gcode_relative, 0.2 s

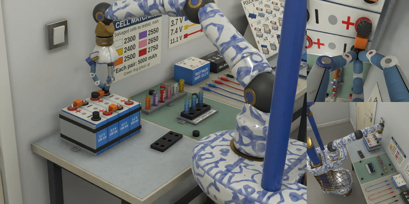R 648 18 152, 1 0 -100, 95 -32 1, 5, tips 0 -11 147, 9 4 146, -9 6 146. Base. Camera -502 1179 853, 57 -70 -43, -77 -63 2

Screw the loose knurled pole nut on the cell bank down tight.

G91 G1 X0.0 Y0.0 Z0.0 A-0.1 B-0.3 C-17.9 S0.5
M100 (thumb) 0.0 3.0 -1.3
M100 (index) -3.3 -2.1 -1.7
M100 (middle) 3.7 -1.6 -2.1
